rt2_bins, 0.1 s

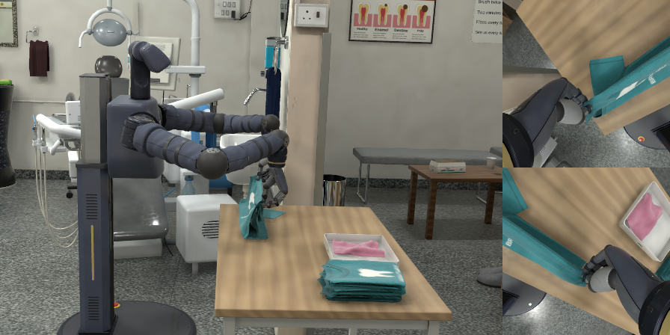R 488 -210 128, -63 2 -78, 78 -2 -63, 0, tips 16 49 121, 17 59 126, 3 53 124, -13 50 122, -27 52 110. L 497 155 126, -63 2 -78, -78 3 63, 0, tips 19 -48 121, 16 -61 126, 4 -51 123, -13 -50 122, -27 -52 109. Base. Camera 303 -2349 705, 6 98 -21, 100 -6 3

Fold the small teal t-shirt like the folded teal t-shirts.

0 134 128 123 127 130 128 255 128 128 128 128 128 128 128 128 128 128 128 128 128 128 128 133 128 123 128 128 128 255 128 128 128 128 128 128 128 128 128 128 128 128 128 128 128 128 128 128
